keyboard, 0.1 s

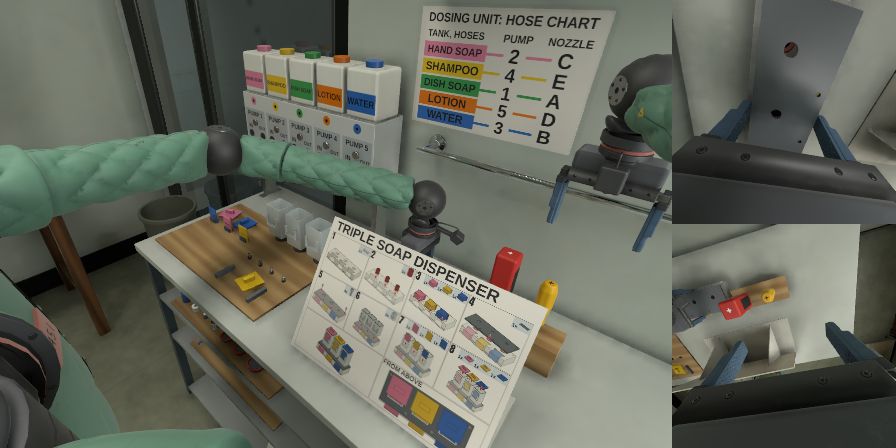R 405 319 512, 0 100 0, 73 0 -68, 110. L 205 614 774, 0 100 0, -68 0 -73, 87. Base. Camera 669, 0 52 85, 100 0 0

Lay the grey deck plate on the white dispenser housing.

L> d3 f1 x10
